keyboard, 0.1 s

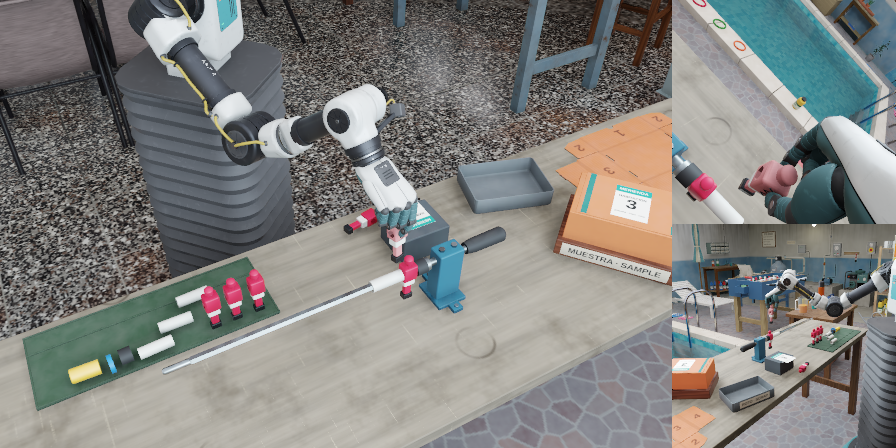R 92 786 865, 0 100 1, 67 1 -74, 10, tips 16 29 124, 15 64 125, 7 45 63, -10 43 56, -22 42 51. Base. Camera 1060, -1 67 74, 100 2 0

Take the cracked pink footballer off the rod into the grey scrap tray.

> a1 r1 w1 x10 B 5 11 3.6
